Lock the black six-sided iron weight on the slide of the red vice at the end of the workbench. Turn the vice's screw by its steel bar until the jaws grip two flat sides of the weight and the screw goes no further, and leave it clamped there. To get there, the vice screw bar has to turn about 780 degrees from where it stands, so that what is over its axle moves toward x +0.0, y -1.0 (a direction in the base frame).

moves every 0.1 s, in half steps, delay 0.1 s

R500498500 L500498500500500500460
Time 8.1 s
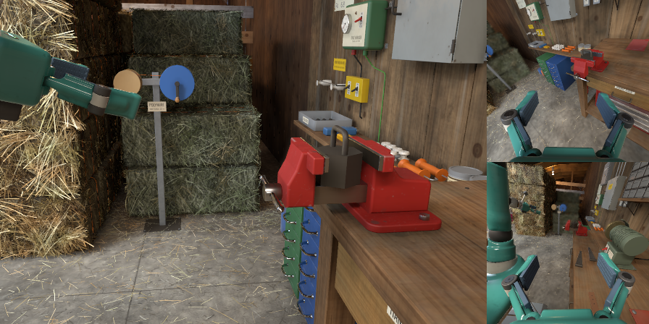C516 R553506214482507598598487518096e500467151 L460513363560529575572522434096e466454278

L510506512498504500460
L527518530494512501460
L541530548490518504500
L547536561490520504460
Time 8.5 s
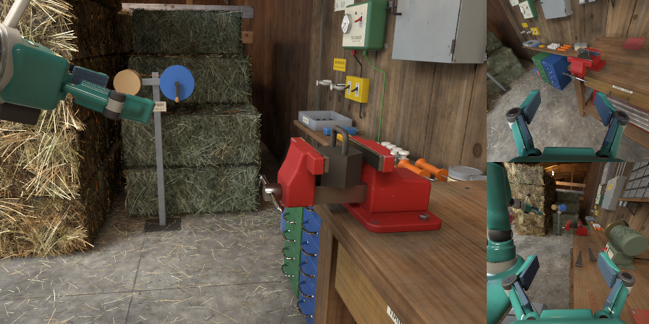C516 R553506214482507598598487518096e500467151 L465516368564532570567520429084e460453279

L552540564490520504460
L554540566489520504460
L554540566489520504460
L554540566489520504465
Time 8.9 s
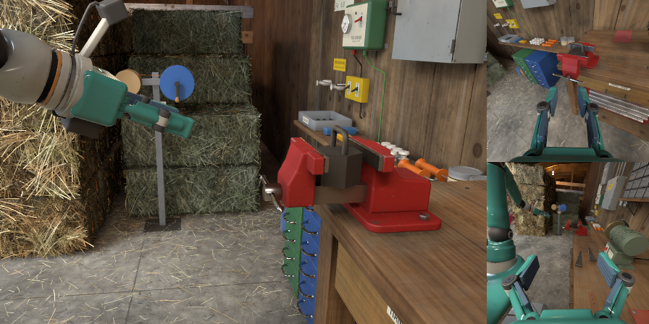C516 R553506214482507598598487518096e500467151 L478527384574540554553515416020e445455300

L554540564488520502500
L555540562488520502500
L556540557488520502500
L557538551486518502500
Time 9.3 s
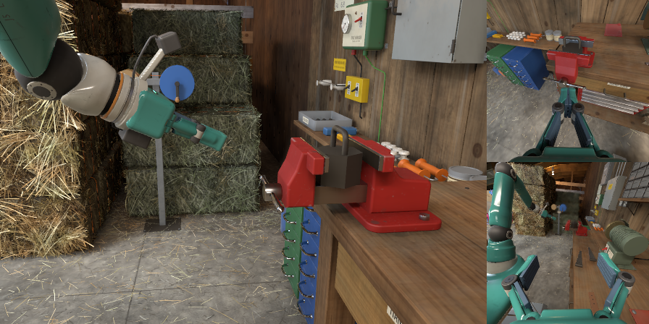C516 R553506214483507598598487518096e500467151 L490536398580546538539508408000e444464320

L552534542486518502500
L544528531488516502500
L528518520494512501500
L510504509498504500500
